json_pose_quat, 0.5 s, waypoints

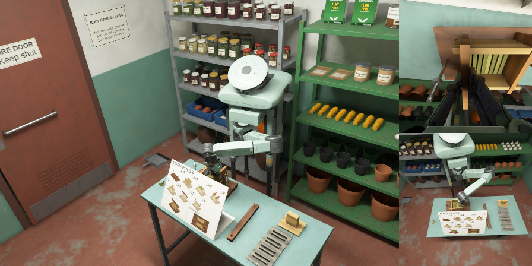R 547 -36 924, -30 3 -95, -13 -99 1, 11. Base. Camera 1753 653 2105, -71 -46 -53, -49 86 -10
{"arm": {"position": [0.547, -0.036, 0.924], "rotation": [0.007, -0.986, 0.065, 0.151], "gripper": 0.011}, "base": [0.000, 0.000, 0.000]}

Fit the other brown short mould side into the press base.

{"arm": {"position": [0.547, -0.036, 0.883], "rotation": [0.012, -0.986, 0.069, 0.150], "gripper": 0.000}}
